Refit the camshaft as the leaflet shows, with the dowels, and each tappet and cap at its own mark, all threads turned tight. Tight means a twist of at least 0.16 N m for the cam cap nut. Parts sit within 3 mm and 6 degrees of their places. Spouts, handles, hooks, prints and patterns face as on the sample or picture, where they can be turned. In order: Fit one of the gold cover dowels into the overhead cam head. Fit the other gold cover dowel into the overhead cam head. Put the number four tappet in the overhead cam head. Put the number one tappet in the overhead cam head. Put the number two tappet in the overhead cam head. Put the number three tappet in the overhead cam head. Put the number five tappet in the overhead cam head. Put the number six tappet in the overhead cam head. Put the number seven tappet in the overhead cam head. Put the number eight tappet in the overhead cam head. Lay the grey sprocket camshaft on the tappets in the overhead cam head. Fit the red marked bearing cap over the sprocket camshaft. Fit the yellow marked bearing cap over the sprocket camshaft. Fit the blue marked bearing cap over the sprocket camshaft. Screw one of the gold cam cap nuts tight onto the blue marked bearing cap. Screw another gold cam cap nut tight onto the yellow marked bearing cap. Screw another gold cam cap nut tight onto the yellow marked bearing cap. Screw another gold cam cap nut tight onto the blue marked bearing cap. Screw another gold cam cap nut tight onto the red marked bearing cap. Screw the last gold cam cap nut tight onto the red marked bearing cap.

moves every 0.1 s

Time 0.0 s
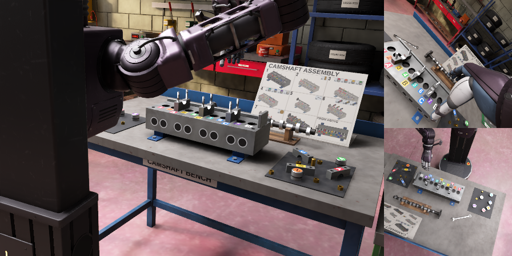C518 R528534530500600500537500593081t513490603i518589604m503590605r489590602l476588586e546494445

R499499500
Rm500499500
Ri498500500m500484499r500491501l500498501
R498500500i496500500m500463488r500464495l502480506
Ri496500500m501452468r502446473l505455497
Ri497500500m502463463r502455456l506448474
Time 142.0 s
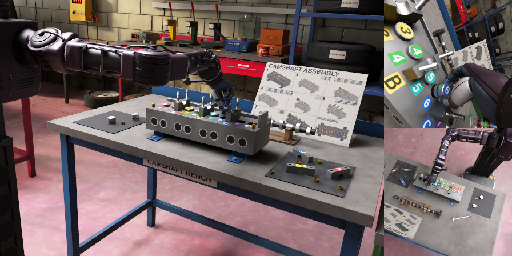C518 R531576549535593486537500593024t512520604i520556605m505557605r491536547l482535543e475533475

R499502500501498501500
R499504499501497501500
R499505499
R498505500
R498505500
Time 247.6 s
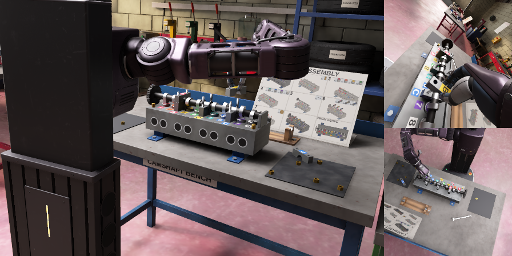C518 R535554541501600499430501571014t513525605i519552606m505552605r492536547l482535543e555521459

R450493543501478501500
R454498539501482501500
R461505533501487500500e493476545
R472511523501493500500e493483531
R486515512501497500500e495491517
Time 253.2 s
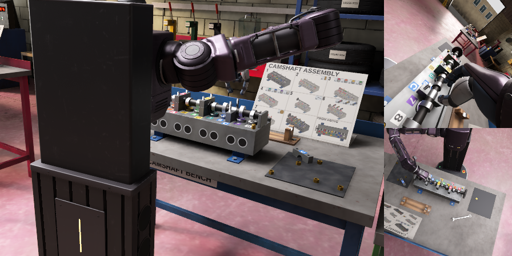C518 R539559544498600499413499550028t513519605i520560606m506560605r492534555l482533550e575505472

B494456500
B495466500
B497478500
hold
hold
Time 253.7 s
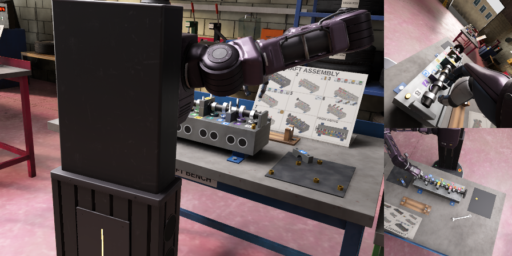C518 R553559536498600499413499550028t513519605i520560606m506560605r492534555l482533550e589504464

hold
hold
hold
hold
hold
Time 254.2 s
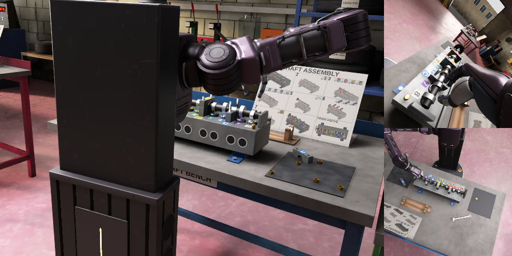C518 R552559536498600499413499550028t513519605i520560606m506560605r492534555l482533550e588505464

hold
R500493500t500495500i500505500m500505500
R504487499500502500500t500483500i500517500m500517500
R515490496500505500500t500472499i500528499m500528500
R527501493500509500500t500475498m500524499
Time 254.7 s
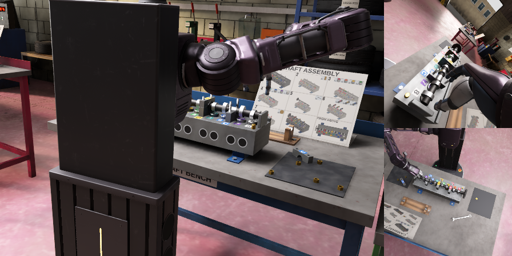C518 R556556535498600499415499553069t513499605i520582606m506580606r492534555l482533550e589504462

R538514491500513499500
R545525490500516499500i500504499
R548532490500518499500
R548536489500519499500
R547539489500520499500
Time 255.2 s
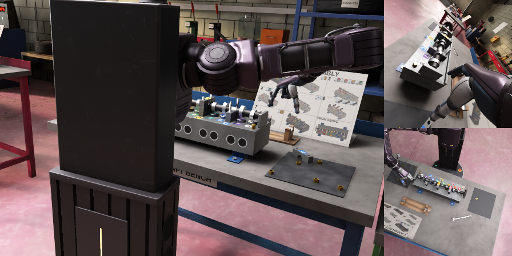C518 R579570530498600500434499575081t513489603i520589604m506589605r492534555l482533550e592513451

R544541490500520499500
R539543491500519499500e501512491
R532544493500517498500e501507499
R522541496500514498500e501505504
R513536497500510499500e501505506
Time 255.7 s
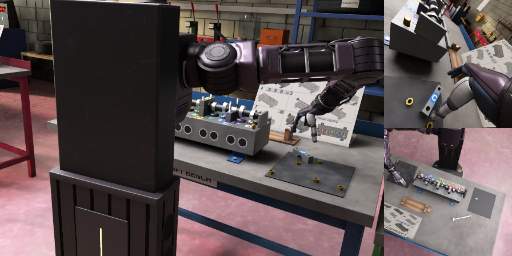C518 R595591527499600500458500591081t513489603i520589604m506589605r492534555l482533550e592519448

R505528498500506499500
R501520499500503499500
R499510500
hold
hold
hold
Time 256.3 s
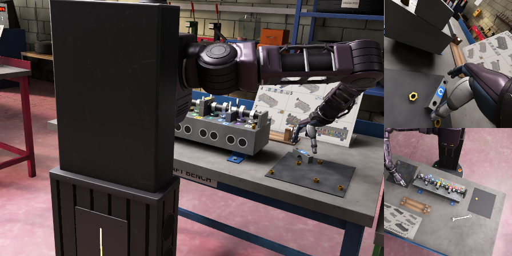C518 R597598526500600500462500593081t513489603i520589604m506589605r492534555l482533550e593521450

hold
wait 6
R498506500
R498512500
R499515500
R499512501e500501508
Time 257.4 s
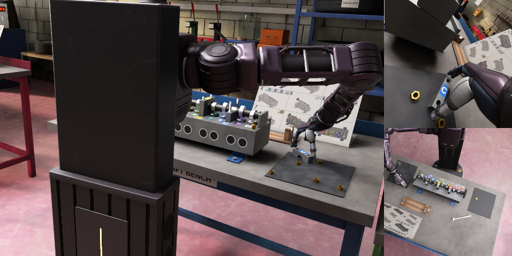C518 R596602526500600500462500593081t513489603i520589604m506589605r492534555l482533550e593522452

R499508500
R499505500
hold
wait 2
Rt500506501i500497501m500495500
Rt500510501i500495501m500494500
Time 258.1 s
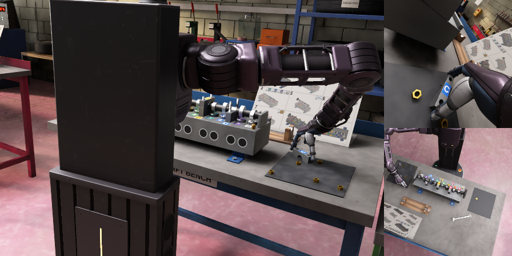C518 R596605526500600500462500593081t513490603i520589604m506588605r492534555l482533550e593522454

Rm500494501
Rt500503501i500499501m500498501
Rt500508502i500496502m499494501
Rt500515502i500492502m499490500r500500498l500500498
Rt500522502i499489503m500489500
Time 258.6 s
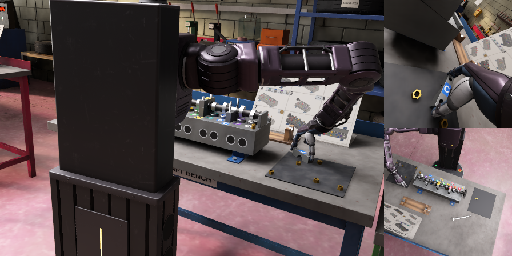C518 R596604526500600500462500593079t513494604i520587605m505584605r492534555l482533550e593522454

Rr500500497l501500498
Rl501500498
Rr500500498
Rt501522502r500500498l500500498
hold
R499499500r500500498l500500498
R499495500
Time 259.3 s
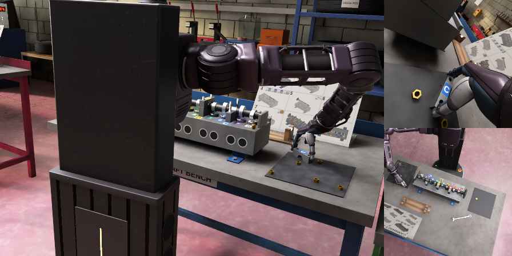C518 R596604526500600500462500593078t512494604i520586605m506584605r492534550l482533546e593522454

R499489500r499500498l500501498
R498480500
R498471500
R498462500t502522502r500501499l500501499
R499455500
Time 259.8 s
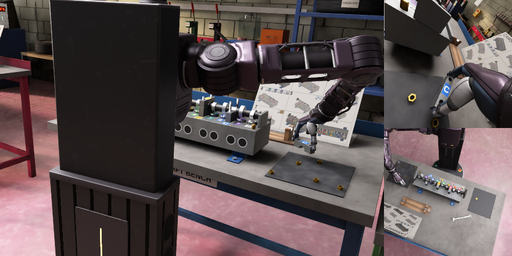C518 R596594526500600500462500593078t513494604i520586605m506584605r491534548l482534544e592518450

R499449500
R499446500
R498445500r500501499
R498448500
R499453500
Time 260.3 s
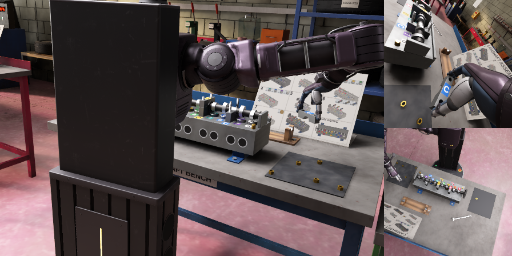C518 R596568526500600500462500593078t513494604i520586605m506584605r492535547l482535543e590511443

R499460500
R499469500
R499478500
hold
R499496501
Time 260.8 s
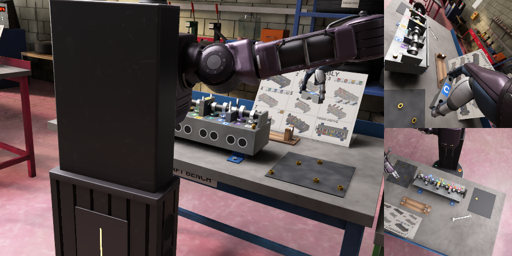C518 R596554526500600500462500593078t513494604i520586605m506584605r492535547l482535543e589507442

hold
hold
hold
B499506500
B497517500
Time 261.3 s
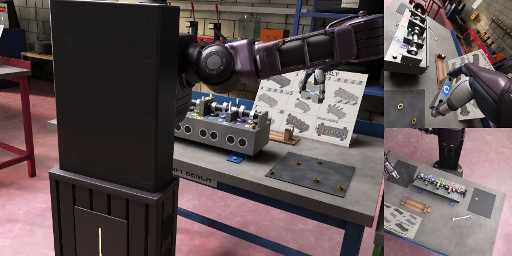C518 R596555527500600500462500593078t513494604i520586605m506584605r492535547l482535543e588507443

B495531500
B494544500
B492553500
Rt500522501r500501500l500501500 B491559500
B491561500
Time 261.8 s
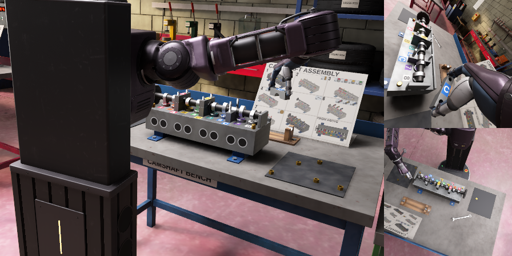C518 R569554533500600500462500592078t513495604i520586605m506584605r492536547l482535543e565506448

B491559499
B492553499
B493545500
R500500499 B495533500
B497519500
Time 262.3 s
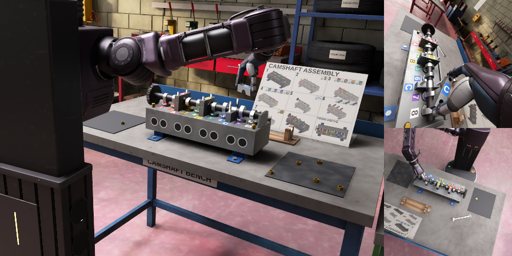C518 R545554538500600500462500593077t513495604i520586605m506584605r492536547l482536543e539507454

hold
hold
hold
hold
hold
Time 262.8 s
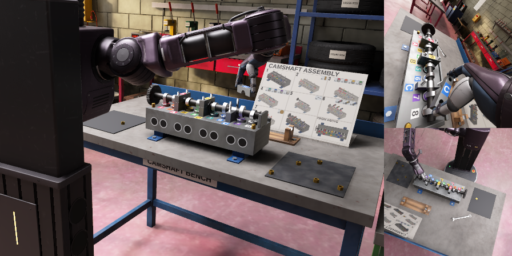C518 R546555538500600500462500593077t513495604i520586605m506584605r492536547l482536543e538507454

hold
hold
hold
R499492500500507500500
R497485501500515500500
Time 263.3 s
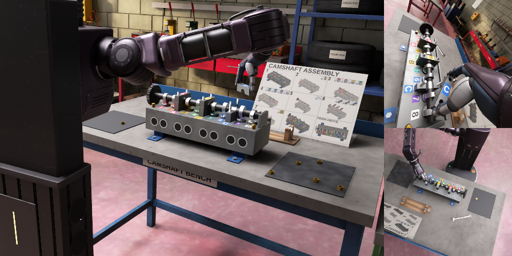C518 R545553538500600500468500595077t513495604i520586605m506584605r492536547l482536543e538507454

R493483504500524500500
R489488507500530500500
R486499510500533500500
R485509510500534500500
R487517509500534500500
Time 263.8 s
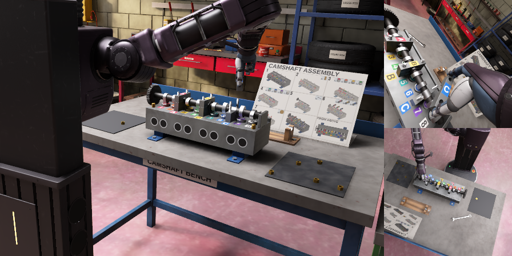C518 R540552542500600499519500598077t513495604i520586605m506584605r492536547l482536543e532493454

R490519507501533500500e475455531
R493519505501527500500e486476526
R496517502501520501500e496494518
R499511501501511501500
R500504500500505500500
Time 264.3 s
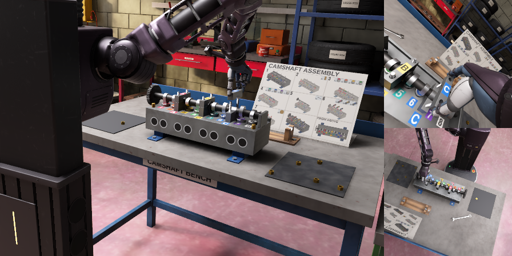C518 R538560544500600500551500586077t513495604i520586605m506584605r492536547l482536543e526482465

hold
R498499500
hold
R499500500502500501500
R499500499505500504500
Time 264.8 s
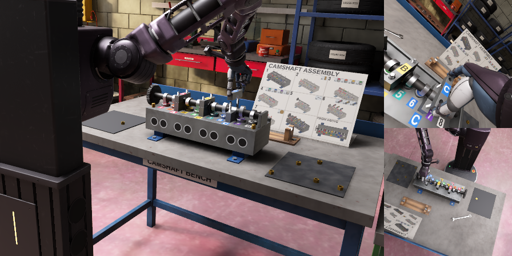C518 R538560544499600502552499585077t513495604i520586605m506584605r492536547l482536543e526482465

R499500499505499504500
R499501499503499502500
R499502500
R498504501t501522502i499491502
R498505501
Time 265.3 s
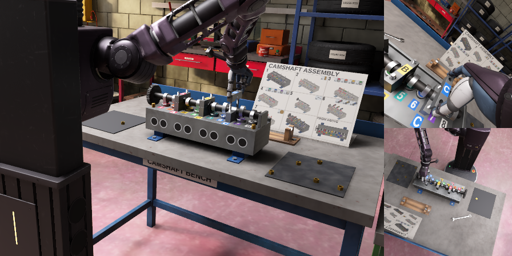C518 R538561544496600505551497586078t513495604i520586605m506584605r492536547l482536543e528485462

R499507500
R499509500
R499512500
R499513500
R499514500
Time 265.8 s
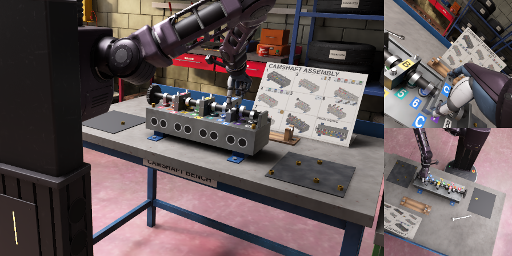C518 R538566544496600505551497586078t513494604i520586605m505584605r492536547l482536543e531489463

R498511500
R498508500
R498504500
hold
hold
hold
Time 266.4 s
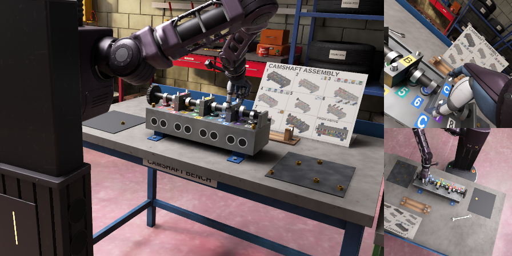C518 R538570544496600505551497586078t513494604i519586605m505584605r492536547l482536543e533492464

Rt501512502i500496501m500495500
R499500500500501500500t500499500i500501500m500499500
Rt500498500i500502499m500502500
R499499499500500500500t500497499m500505500
R499497499t500498499
R499495500
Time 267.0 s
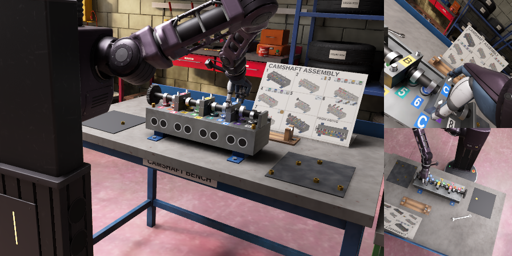C518 R538570544496600505552498586081t513490603i519586605m505588605r492536547l482536543e533492463

R498491500
R498487500t500499500
R498485500t500498500m500501500r500500501l500500501
R499485500t500499500i501504499r500498503l500499503
R499487500r500498505l501498504e493489498
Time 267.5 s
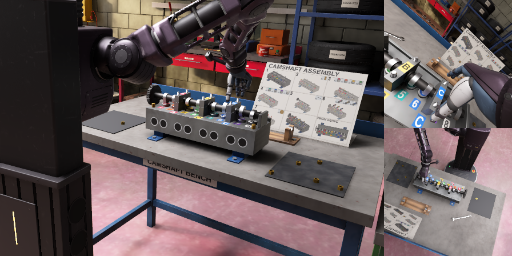C518 R538563544496600506552497586081t512488603i519586605m505589605r492535549l482535545e530488463

R499490500r500499504l500499503e494490499
R499493500t500501500i500502499r500500502e496494499
Rr500500502l500500501e499498499
Rl500500502
hold
Rr500500502
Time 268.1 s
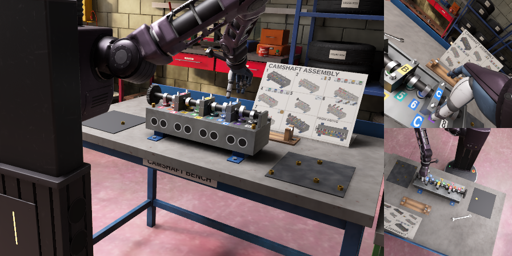C518 R538561544496600505552497586081t513490603i520585605m505589605r492534554l481534549e528485462

Rr500500502l501499502
Ri500504499m500497500
Ri497504499m499480498
Ri495503498m499457484
Ri494501499m500453463
Rm501469463
